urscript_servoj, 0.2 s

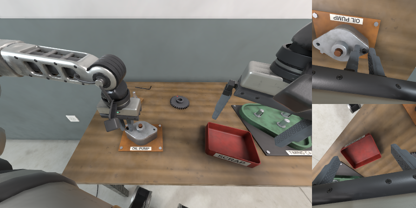R joints 120 40 -92 124 -62 92 -81, 308 -115 1017, 0 1 -100, 26 97 1, 110. L joints 104 60 -103 139 -86 84 -89, 290 192 889, 0 0 -100, -22 98 0, 19. Torso joints 335. Base. Head 19 44. Camera 118 26 1212, 68 23 -70, 32 -95 0
servoj([2.0891, 0.7042, -1.6029, 2.1632, -1.0753, 1.5974, -1.4203]) # right
rq_move(0) # right
servoj([1.8205, 1.0427, -1.7967, 2.4300, -1.4992, 1.4667, -1.5545]) # left
rq_move(210) # left
set_torso([0.335])
set_base([0.000, 0.000, 0.0000])
set_head([0.3255, 0.7688])

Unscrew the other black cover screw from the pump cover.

servoj([2.0902, 0.7034, -1.6021, 2.1618, -1.0740, 1.5986, -1.4203]) # right
servoj([1.8135, 1.0453, -1.7868, 2.4286, -1.4967, 1.4713, -2.0714]) # left
set_base([0.000, 0.000, -0.0002])
